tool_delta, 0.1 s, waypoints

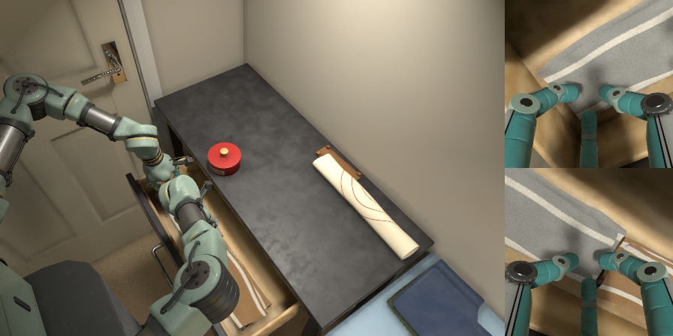R -135 958 504, 9 99 15, 56 8 -82, 25, tips 0 -21 147, 18 10 147, -18 10 147. L -235 956 646, 16 99 3, 55 -6 -83, 26, tips 0 21 146, 18 -10 147, -18 -10 146. Base. Camera 1732, 1 80 60, 100 -2 0

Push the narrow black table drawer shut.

R497499474501502500502t500500500i502501500m499501500 L497503474500500500502t500500500i501499500m499499500 B500500500
